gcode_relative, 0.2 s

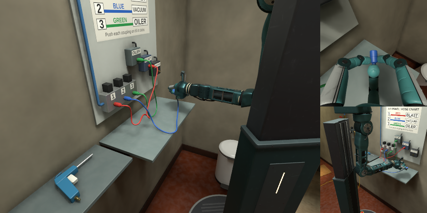R 413 289 80, 79 29 -54, -9 -82 -57, 20, tips 0 -16 147, 15 9 152, 18 -11 99. Base. Camera -584 418 502, 89 -3 -45, -5 -100 -2

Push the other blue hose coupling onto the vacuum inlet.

G91 G1 X3.3 Y3.6 Z16.5 A-0.9 B-1.5 C9.5 S4.8
